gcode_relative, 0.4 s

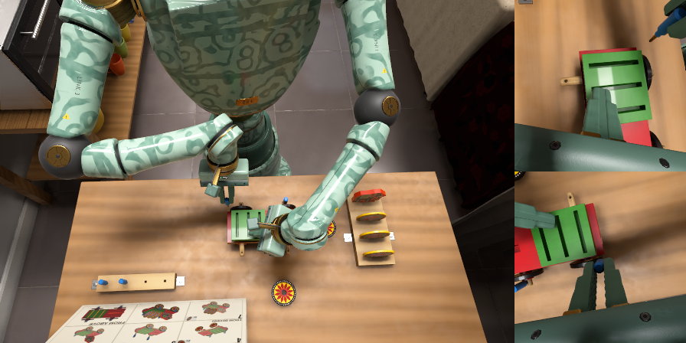R 367 -105 135, 29 -7 -95, -21 -98 1, 11. L 459 -55 90, -27 -46 -84, -87 50 1, 0. Base. Camera 644 -105 885, -40 11 -91, 24 97 1

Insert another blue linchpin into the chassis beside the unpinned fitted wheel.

T1 G91 G1 X-12.3 Y33.4 Z-27.2 A0.2 B0.1 C0.5 S0.0
